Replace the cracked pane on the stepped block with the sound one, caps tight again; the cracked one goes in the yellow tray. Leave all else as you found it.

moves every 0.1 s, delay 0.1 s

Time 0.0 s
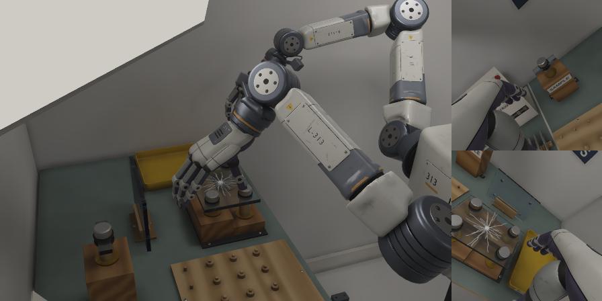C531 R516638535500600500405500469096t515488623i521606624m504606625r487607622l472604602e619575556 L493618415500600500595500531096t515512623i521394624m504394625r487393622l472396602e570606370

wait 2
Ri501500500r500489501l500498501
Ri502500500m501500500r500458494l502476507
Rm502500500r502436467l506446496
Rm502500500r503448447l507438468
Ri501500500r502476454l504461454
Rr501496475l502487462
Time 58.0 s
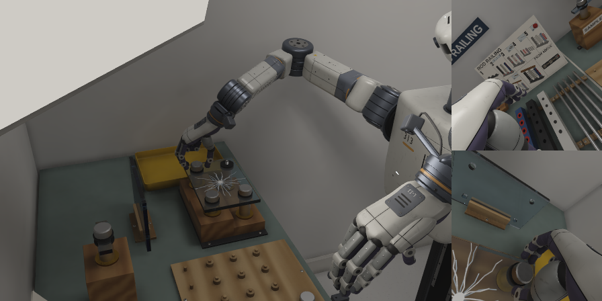C531 R479667518500600499401500514043t515518624i523576625m506576625r490540566l479539560e548611582 L552614364500600500595500531096t515512623i521394624m504394625r487393622l472396602e630612329

R499500500501563500500e461484454
R499500500501564499500
R500500500501564499500e467492451
R501501500501563499500e473490452
R501500500501563499500t500501500i500499500e478485452
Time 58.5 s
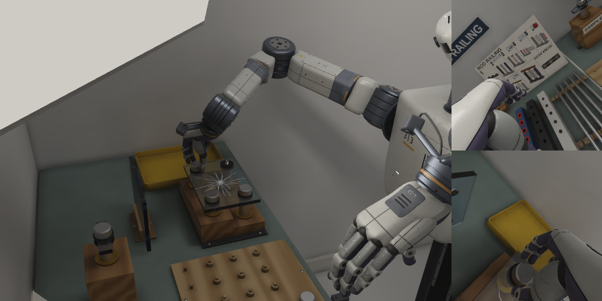C531 R478667518500600500471500596043t515518624i523576625m506576625r490540566l479539560e532606561 L552614364500600500595500531096t515512623i521394624m504394625r487393622l472396602e630612329

R500499500500564499500t500511500i500489500m500489500e483484455
R500498500500564500500t501506500i500497500m500498500r500500499e486492462
R500499500500549500500t500504500i500496500m500496500
R500500500501526500500i500497500m500498500
Rt501509498i500493499m500494499r500500499l500500499
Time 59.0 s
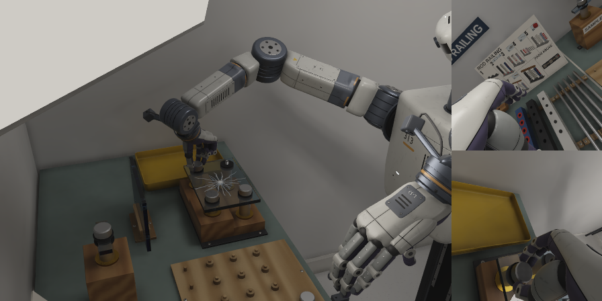C531 R478667517500600500552500585032t515524624i523571625m506571625r490540566l479539560e526603546 L552614364500600500595500531096t515512623i521394624m504394625r487393622l472396602e630612329

R500500500t502518496i499490498m500491498r500500497l500500497
Rt502523493i499489497m500490496
R499500500500495500500t502518495i499492497m500493497r500500497
R500500501499475500500t501513497i499493498m500495498r500500497l501501498
R500499501499454500500t501511497l501501498e511488519
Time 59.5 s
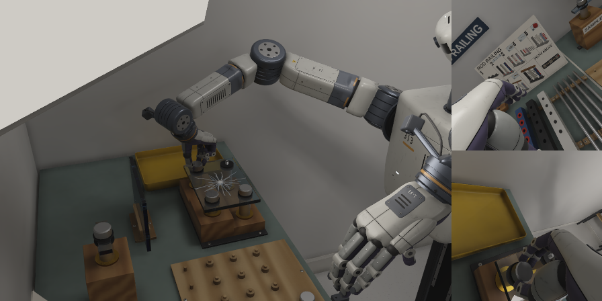C531 R478667517500600501550499586026t515527624i524568625m506568625r490540563l479539557e526602547 L552614364500600500595500531096t515512623i521394624m504394625r487393622l472396602e630612329

R500499501500440500500t501513496r500500497l501501498
R500500500500437500500m500494498r500500497l500500498e519488533
R499500500500437500500t502516496i499492498l500500498
R500500500500437500500m500494498r500501497l500500498
R500500500500438500500l500501498e529516551
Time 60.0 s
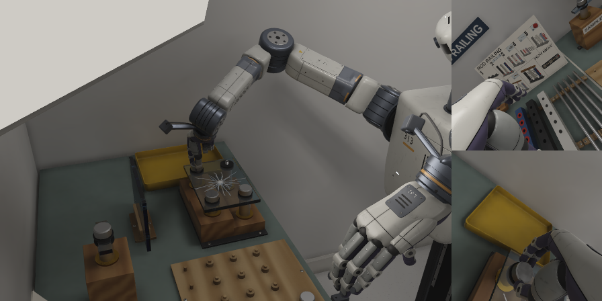C531 R479667518500600500448500585027t515526624i523568625m506567625r491540558l479540553e535598564 L552614364500600500595500530096t515512623i521394624m504394625r487393622l472396602e630612329

R499499500500437500500
R499499500500438500500
R499499500500438500500r499501499l500501499e536520542
R499500500499443500500
R500500499499446500500
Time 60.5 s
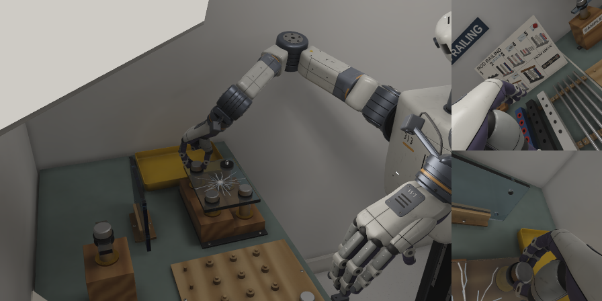C531 R479667518501600501400501510027t515526624i523568625m506567625r490541556l478542551e551608585 L552614364500600500595500530096t515512623i521394624m504394625r487393622l472396602e630612329

R500500499499450500500t501516496r500502499
R500499499500452501500
R499499499500454501500
R499499499500455501500
R499499499500454500500
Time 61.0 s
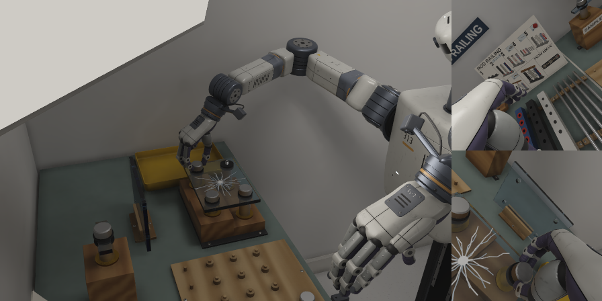C531 R478667518500600501429500430027t515526624i523568625m506567625r490543555l478542551e556614590 L552614364500600500595500531096t515512623i521394624m504394625r487393622l472396602e630612329

R500500499500452500500
R500500499500448500500
R500500499500444499500
R500500499500441499500
R500500499500438499500
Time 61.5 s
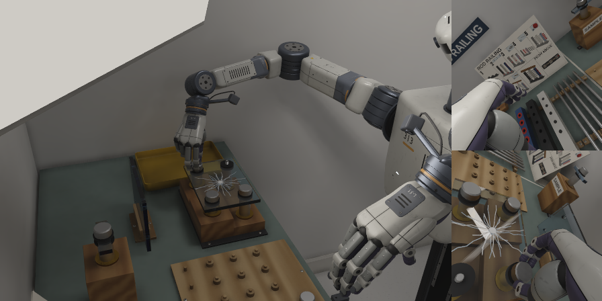C531 R478667518500600500497500400027t516526624i523568625m506567625r490543555l478542551e544615580 L552614364500600500595500531096t515512623i521394624m504394625r487393622l472396602e630612329

R501500499500437500500e458500451
R501500499501436500500
R501499500501436500500e466496446
R501499500502436499500t499515496
R500499500502440499500e478489452
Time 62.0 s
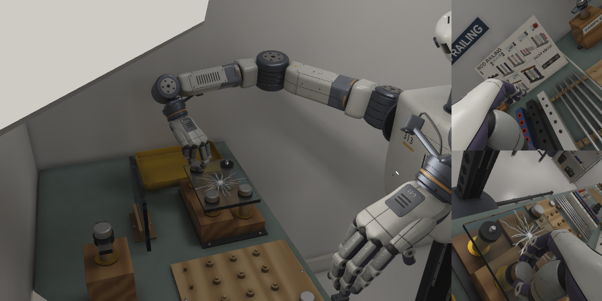C531 R478667518499600498584500446027t516526624i524568625m506567625r490543555l478542551e528615557 L552614364500600500595500531096t515512623i521394624m504394625r487393622l472396602e630612329

R500500500502444499500e487476458
R500499500502455500500t499508498i500496499m500497499e493473469
R501499500502473500500t500499500i500499500m500499500
R500499501502501499500t500498500i500502500m500502500
R500500501502531499500t500496500i500504500m500504500e505502511
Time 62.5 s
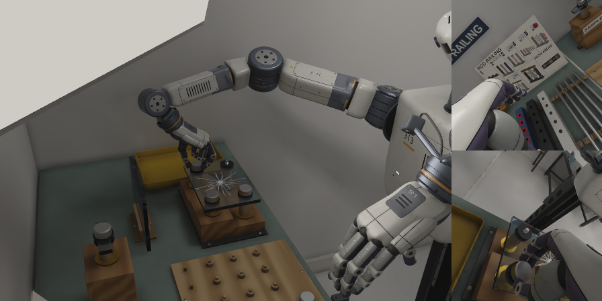C531 R478667517500600499599501512029t517525624i524569625m506568625r490543555l478542551e525608546 L552614364500600500595500531096t515512623i521394624m504394625r487393622l472396602e630612329

R500500501501553500500t499493500i500507500m500507500r500499502l500499501
R501500501501562500500i500505500m500506500r500498506l501497503
R501499502500564500500t499496500r500498504l500499504
R501500502500564500500r500497504l500499503
R501499501500564500500r500499505l500501504
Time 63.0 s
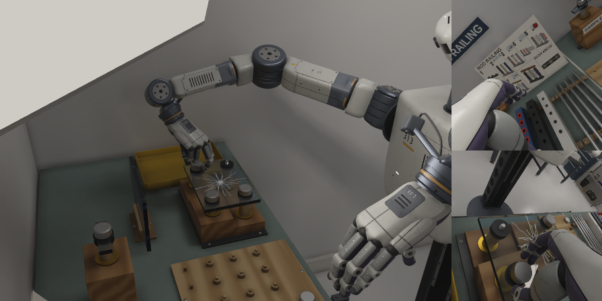C531 R478667517500600500573501432042t515518624i524576625m506575625r490541560l478540554e532610564 L552614364500600500595500531096t515512623i521394624m504394625r487393622l472396602e630612329

R501500500500564500500l501499505
R501499500499562500500
R501500500499560500500r500500502
R501500500500557501500
R501500499500551501500
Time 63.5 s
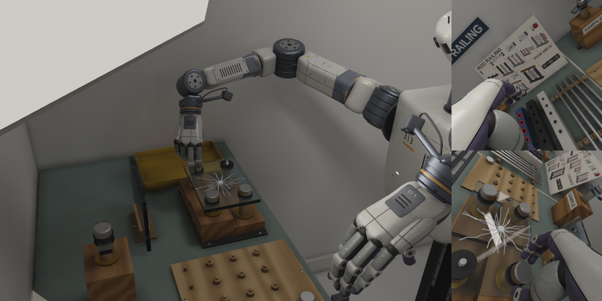C531 R478667518501600500480501402043t515518624i524576625m506575625r490540565l479539559e550612585 L552614364500600500595500531096t515512623i521394624m504394625r487393622l472396602e630612329

R501499499500546501500e522496516
R501500499499544500500
R500500499500542500500e508501506
R500501500500543500500e502508503
R499500500500544500500e495512499
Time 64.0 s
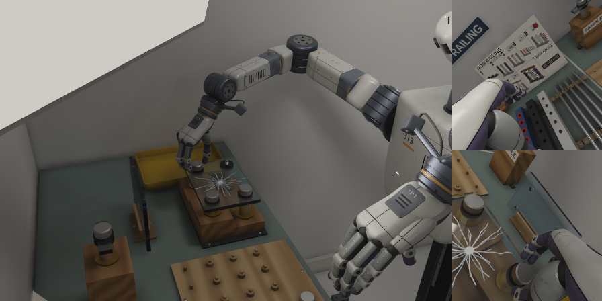C531 R479667517501600500415501448043t515518624i524576625m506575625r490540566l479539559e556612590 L552614364500600500595500531096t515512623i521394624m504394625r487393622l472396602e630612329

R499500500500548500500e487511493
R499500500500552500500
R499500500501557501500
R499500500501561501500
R499500499501563500500e461485458
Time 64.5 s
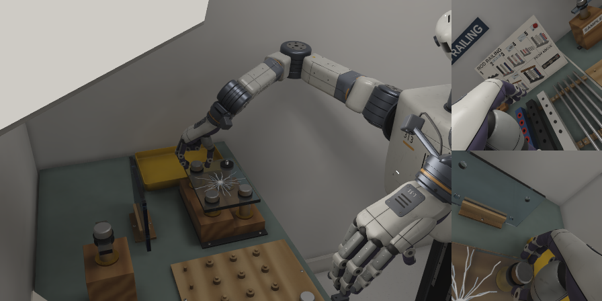C531 R478667518500600500405500531043t515518624i524576625m506575625r490540566l479539559e546613581 L552614364500600500595500531096t515512623i521394624m504394625r487393622l472396602e630612329

R499500500500564500500e462482452
R500500500501564499500
R500499500501563499500e470484450
R501500500501564499500e475481450
R500499500501563499500t500506500i500495500m500495500e481478452
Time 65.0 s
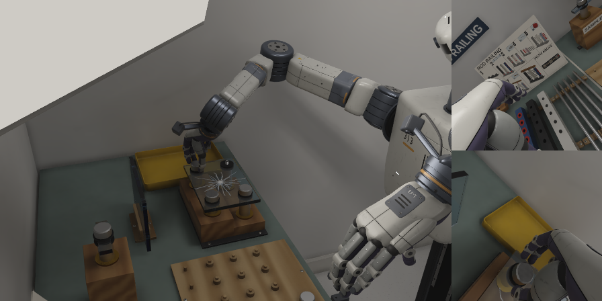C531 R478667518500600499469501595043t515518624i524576625m506575625r490540566l479539559e531606559 L552614364500600500595500531096t515512623i521394624m504394625r487393622l472396602e630612329

R500499500501563499500t500502500i500499500m500500501e485485457
R500499500500560500500t500507500i500497500m500497500r500500499l500500499e488492465
R500499500500540500500t500504500i500495500m500495500r500500501l500500501
R500500500500518500500i500495500
Rt500503500i500495500m500495500r500500501l500500501
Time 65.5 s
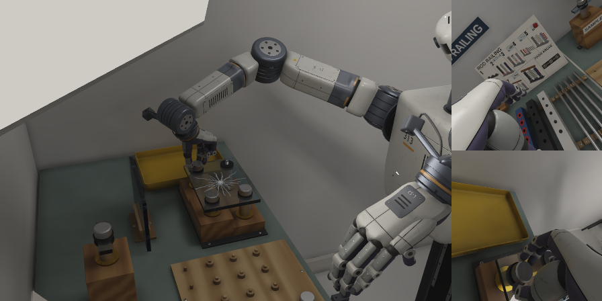C531 R478667517500600500554500584031t515524624i524570625m506570625r490540566l479539560e526602546 L552614364500600500595500531096t515512623i521394624m504394625r487393622l472396602e630612329

Rt500499500i500495500m500501500
Rt500505499i499498499m500498499r500500499l500500499
R499500500500487500500t501512497i499496499m500495498r500500497l500500497
R499500500500465500500t501515496i499494498m500493498l501500497
R500499501500447500500t501511498i499495499m500495499r500500497e513487523
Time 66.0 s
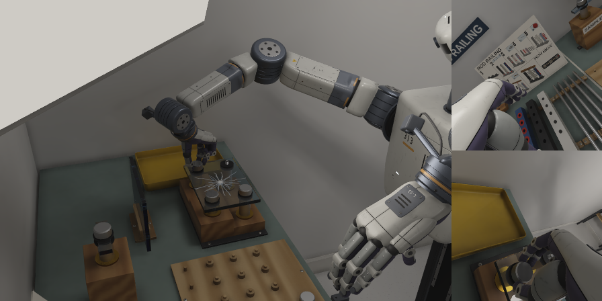C531 R478667517500600500538500593028t515526624i524569625m506569625r490540564l479539558e527601547 L552614364500600500595500531096t515512623i521394624m504394625r487393622l472396602e630612329

R500499501500439500500i499494499m500494499r500500497l501501497
R500499501500437500500t501512497i499493498m500493498r500500497e521490537
R500500500500437500500t501515496r500500497
R500500500499438500500t501517495i500493498m500493497r500500497l500500498e527510549
R500500500500438500500l500500498
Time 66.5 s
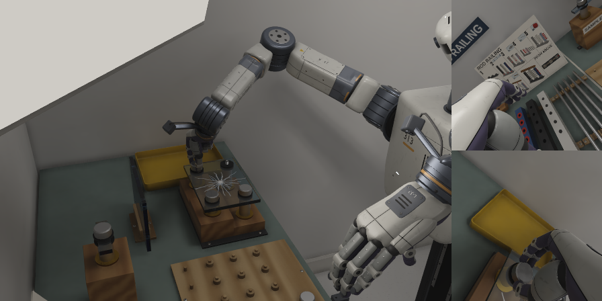C531 R478667518500600500449500586027t516526624i523568625m506568625r491540560l479540555e537599566 L552614364500600500595500531096t515512623i521394624m504394625r487393622l472396602e630612329

R500500500500438500500r500501497l500500498
R500500500500437500500t500516496l500501498
R499500500499439500500
R499499500499443500500
R499499500499447501500r499501499l500501499
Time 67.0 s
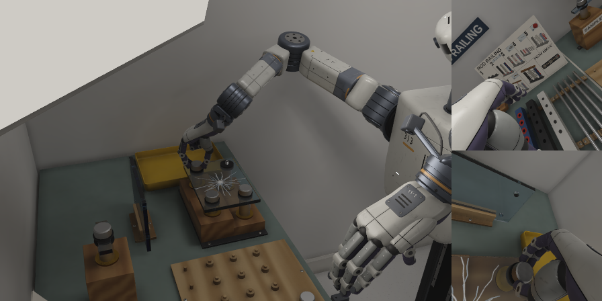C531 R479667518501600500400501502027t515526624i524567625m507568625r491541557l479541552e552610586 L552614364500600500595500531096t515512623i521394624m504394625r487393622l472396602e630612329

R500500500500450501500
R499500500500453501500
R499500499500455500500r500502499
R499499500500455500500
R499499499500455500500e487508492
